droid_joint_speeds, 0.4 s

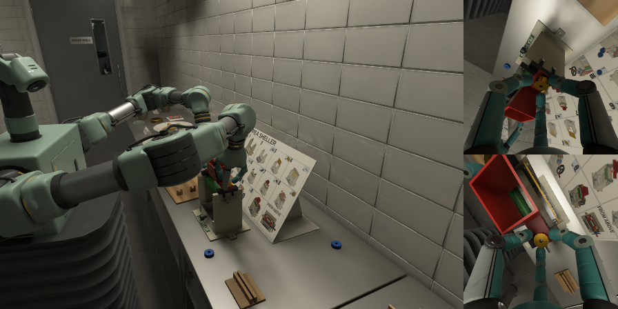R joints 106 10 -98 70 -85 91 -101, 541 57 199, -10 34 -94, 64 -69 -32, 31, tips 0 -24 146, 20 12 147, -20 12 147. L joints 110 52 -99 103 -94 89 105, 500 210 199, 9 -35 -93, 17 93 -33, 31, tips 0 24 146, 20 -12 146, -20 -12 147. Torso joints 391. Base. Camera 428 -771 618, 14 92 -37, 99 -16 -2

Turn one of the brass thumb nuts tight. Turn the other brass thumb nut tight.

[-0.01, -0.03, 0.01, 0.00, -0.07, 0.04, -1.83, 0.78, 0.000, 0.000, 0.000, 0.000, 0.000, 0.000, 0.000, 0.000, 0.000, 0.01, -0.03, -0.03, 0.00, -0.03, 0.03, 1.85, 0.78, 0.000, 0.000, 0.000, 0.000, 0.000, 0.000, 0.000, 0.000, 0.000, 0.001, 0.000, 0.000, 0.000]
